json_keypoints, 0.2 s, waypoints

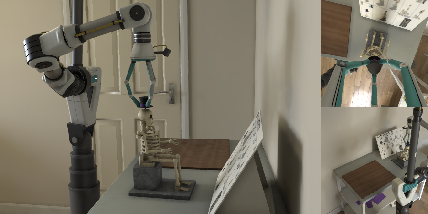R 503 -444 311, 1 -1 -100, -23 -97 0, 27, tips 0 -21 199, 17 10 199, -18 10 199. Camera 897 -1583 485, -28 95 -16, 96 28 -3
{"arm": {"points": [502.2, -443.0, 430.6, 508.5, -420.7, 310.5, 497.6, -466.9, 310.7], "thumb": [0.0, -20.6, 198.8], "index": [16.9, 9.9, 199.1], "middle": [-17.7, 9.6, 198.9]}}

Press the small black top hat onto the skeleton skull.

{"arm": {"points": [502.9, -443.5, 426.7, 507.4, -428.5, 306.7, 499.9, -460.1, 306.8], "thumb": [0.0, -10.3, 195.7], "index": [3.0, 1.2, 194.1], "middle": [-4.3, 1.5, 194.1]}}
